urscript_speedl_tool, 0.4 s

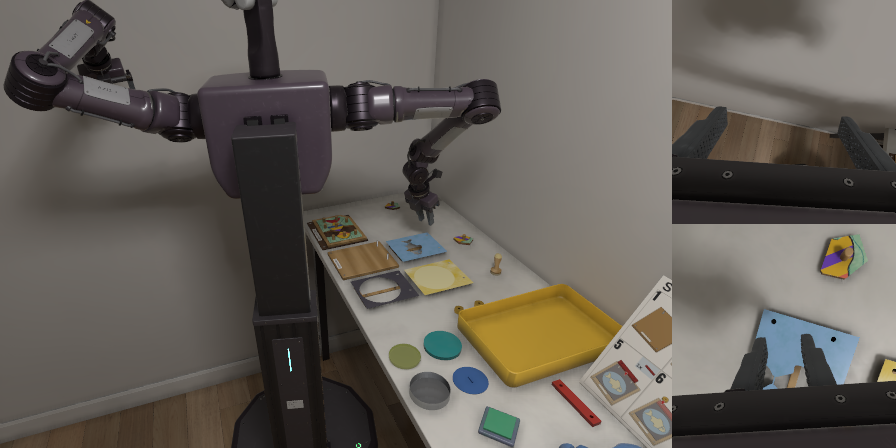R 283 753 1375, 26 94 22, 64 0 -77, 33. L -674 290 1343, -19 83 53, 90 -8 44, 110. Base. Camera 1668, -2 48 88, 100 4 0

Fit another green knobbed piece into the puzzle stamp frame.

speedl(in_tool([0.138, 0.148, 0.046, -0.23, 0.01, 0.63]), a=5) # right
rq_move(179) # right
speedl(in_tool([0.000, 0.001, 0.000, 0.00, 0.00, 0.00]), a=5) # left
rq_move(0) # left
set_base([0.000, 0.000, 0.000])
